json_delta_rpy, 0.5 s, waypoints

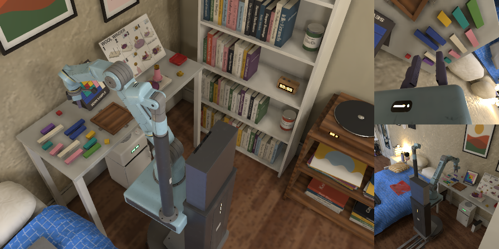R 591 12 205, -1 0 -100, -80 59 1, 32. Base. Camera -537 758 1393, 37 -57 -73, -84 -54 -1

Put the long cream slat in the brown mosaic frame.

{"arm": {"position": {"x": 104.0, "y": 109.6, "z": -114.4}, "rotation": {"roll": -0.2, "pitch": -0.8, "yaw": 22.3}}}
